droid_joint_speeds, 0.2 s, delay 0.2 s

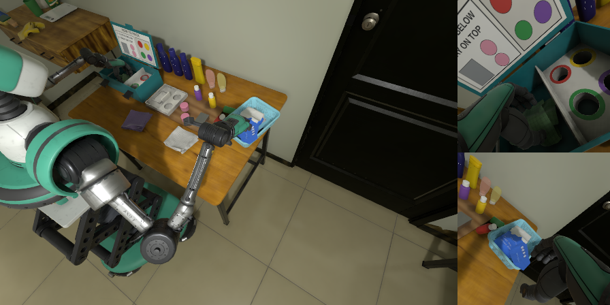R joints -13 47 51 125 65 -78 0, 423 -464 903, 15 0 -99, 99 0 15, 55, tips 15 11 124, 21 82 125, 4 82 125, -12 82 122, -27 85 109. L joints 39 53 -26 95 47 -63 18, 598 338 757, -1 1 -100, -100 7 1, 49, tips 15 -15 125, 21 -79 126, 4 -79 126, -12 -79 121, -28 -81 109. Torso joints 171. Base. Camera 39 -700 1528, 42 30 -86, 48 -88 -7

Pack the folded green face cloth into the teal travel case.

[0.00, 0.00, 0.00, 0.00, 0.00, 0.00, 0.00, 0.42, 0.000, 0.000, 0.000, 0.000, 0.000, 0.000, 0.000, 0.000, 0.000, 0.000, 0.000, 0.000, 0.000, 0.000, 0.000, -0.01, 0.00, 0.00, -0.01, 0.00, 0.02, -0.01, 0.49, 0.000, 0.000, 0.000, 0.000, 0.000, 0.000, 0.000, 0.000, 0.000, 0.000, 0.000, 0.000, 0.000, 0.000, 0.000, 0.000, 0.000, 0.000, 0.00]
